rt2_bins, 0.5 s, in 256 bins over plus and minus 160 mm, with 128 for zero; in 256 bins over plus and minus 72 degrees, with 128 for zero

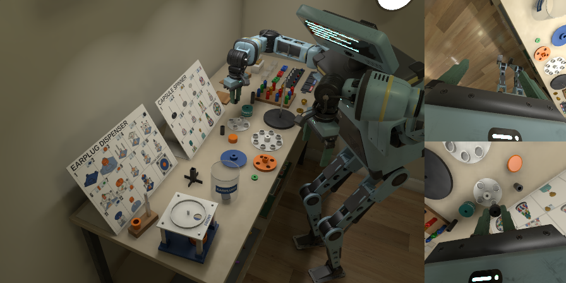R 459 -326 159, -1 -1 -100, 89 46 -1, 24. L 398 291 356, 0 -1 -100, 0 -100 1, 110. Base. Camera 891 1011 1048, -18 -75 -63, -97 23 1

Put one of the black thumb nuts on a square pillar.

0 142 219 134 128 128 134 220 128 128 128 128 128 128 0 128 128 128
